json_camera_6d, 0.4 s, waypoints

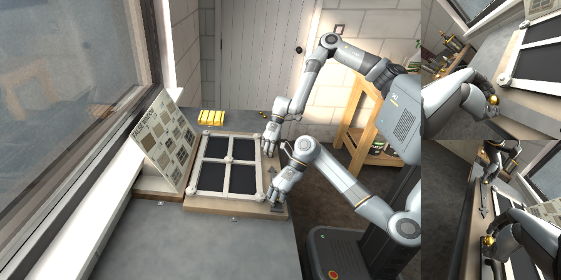R 283 54 1128, 0 83 56, -55 47 -69, 28, tips 17 25 123, 25 68 124, 6 69 124, -13 40 66. L 246 215 896, 0 83 56, 74 -37 55, 28, tips 17 -24 124, 26 -69 124, 6 -69 125, -13 -41 66. Base. Camera 718, -1 -82 -57
{"right": {"position": [0.283, 0.054, 1.128], "rotation": [0.833, 0.309, -0.459, -0.553, 0.466, -0.690], "gripper": 0.028, "thumb": [0.017, 0.025, 0.123], "index": [0.025, 0.068, 0.124], "middle": [0.006, 0.069, 0.124], "ring": [-0.013, 0.040, 0.066]}, "left": {"position": [0.246, 0.215, 0.896], "rotation": [-0.668, -0.419, 0.616, 0.744, -0.373, 0.554], "gripper": 0.028, "thumb": [0.017, -0.024, 0.124], "index": [0.026, -0.069, 0.124], "middle": [0.006, -0.069, 0.125], "ring": [-0.013, -0.041, 0.066]}, "base": [0.000, 0.000, 0.000]}

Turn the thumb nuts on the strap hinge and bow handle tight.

{"right": {"position": [0.285, 0.054, 1.127], "rotation": [0.844, 0.297, -0.446, -0.536, 0.471, -0.701], "gripper": 0.027, "thumb": [0.017, 0.024, 0.123], "index": [0.025, 0.069, 0.124], "middle": [0.006, 0.069, 0.124], "ring": [-0.013, 0.040, 0.067]}, "left": {"position": [0.246, 0.215, 0.896], "rotation": [-0.674, -0.415, 0.611, 0.739, -0.377, 0.559], "gripper": 0.028, "thumb": [0.017, -0.024, 0.124], "index": [0.025, -0.069, 0.124], "middle": [0.006, -0.069, 0.125], "ring": [-0.013, -0.041, 0.066]}, "base": [0.000, 0.000, -0.001]}
